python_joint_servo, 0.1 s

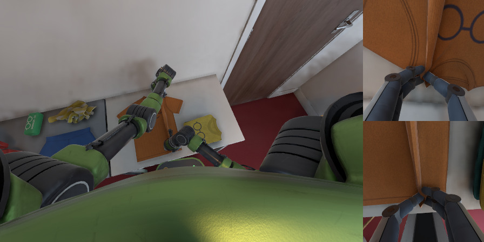R joints -45 -20 114 33 -70 122, 248 26 26, 0 0 -100, 15 -99 0, 0, tips 0 -7 144, 12 4 146, -12 5 146. L joints -21 37 41 -35 -97 -59, 624 80 24, 3 0 -100, -14 99 0, 0, tips 0 7 144, 12 -6 146, -12 -4 146. Torso joints 650. Base. Camera 90 -7 870, 36 -4 -93, -12 -99 0
right.servo_j([-0.789, -0.353, 1.983, 0.577, -1.226, 2.126])
right.gripper.move(0.000)
right.move_thumb(0.000, -0.007, 0.144)
right.move_index(0.012, 0.004, 0.146)
right.move_middle(-0.012, 0.005, 0.146)
left.servo_j([-0.370, 0.645, 0.724, -0.615, -1.700, -1.022])
left.gripper.move(0.000)
left.move_thumb(0.000, 0.007, 0.144)
left.move_index(0.012, -0.006, 0.146)
left.move_middle(-0.012, -0.004, 0.146)
torso.move(0.650)
base.move(0.000, 0.000, 0.000)

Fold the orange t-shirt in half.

right.servo_j([-0.793, -0.356, 1.992, 0.574, -1.228, 2.132])
right.move_thumb(0.000, 0.025, 0.122)
right.move_index(0.012, -0.020, 0.130)
right.move_middle(-0.012, -0.022, 0.130)
left.servo_j([-0.371, 0.636, 0.748, -0.616, -1.711, -1.030])
left.move_thumb(0.000, -0.025, 0.123)
left.move_index(0.012, 0.019, 0.131)
left.move_middle(-0.012, 0.021, 0.131)
torso.move(0.675)
